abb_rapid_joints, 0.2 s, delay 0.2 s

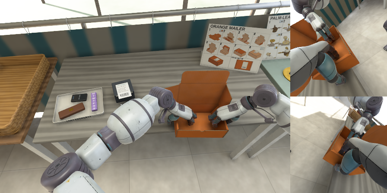R joints 44 41 -39 110 70 -71 -45, 566 -110 817, 6 0 -100, 8 100 1, 21, tips 22 39 152, 30 81 154, 5 80 154. L joints 62 45 -62 103 80 -61 -52, 602 94 805, 11 2 -99, 8 100 3, 88, tips 21 -5 153, 29 -114 155, 6 -112 154. Torso joints 504. Base. Camera 167 278 1590, 63 -1 -78, -7 -100 -4
T_ROB_R: MoveAbsJ [43.7,41.1,-38.9,110.4,70.5,-70.8,-45.1], vmax, fine, tool0;
T_ROB_R: g_MoveTo 20.8;
T_ROB_R: Set_thumb [22.1,39.5,151.9];
T_ROB_R: Set_index [29.6,80.8,154.1];
T_ROB_R: Set_middle [5.4,80.4,154.3];
T_ROB_L: MoveAbsJ [61.8,44.5,-61.5,103.4,79.8,-60.9,-52.3], vmax, fine, tool0;
T_ROB_L: g_MoveTo 87.7;
T_ROB_L: Set_thumb [20.8,-4.6,153.1];
T_ROB_L: Set_index [29.4,-113.7,154.6];
T_ROB_L: Set_middle [5.8,-111.6,154.4];
Set_torso [503.9];
Set_base [0.0,0.0,0.0];

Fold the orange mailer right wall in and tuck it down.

T_ROB_R: MoveAbsJ [43.8,41.0,-39.0,110.0,70.4,-70.9,-45.2], vmax, fine, tool0;
T_ROB_R: g_MoveTo 5.2;
T_ROB_R: Set_thumb [23.2,55.7,146.7];
T_ROB_R: Set_index [29.8,66.8,149.9];
T_ROB_R: Set_middle [6.4,72.4,151.3];
T_ROB_L: MoveAbsJ [62.2,44.1,-62.5,103.2,77.8,-61.6,-51.2], vmax, fine, tool0;
T_ROB_L: g_MoveTo 86.2;
T_ROB_L: Set_thumb [20.9,-4.7,153.1];
T_ROB_L: Set_index [30.7,-110.5,154.7];
T_ROB_L: Set_middle [5.8,-111.8,154.5];
Set_base [-0.1,0.0,0.0];
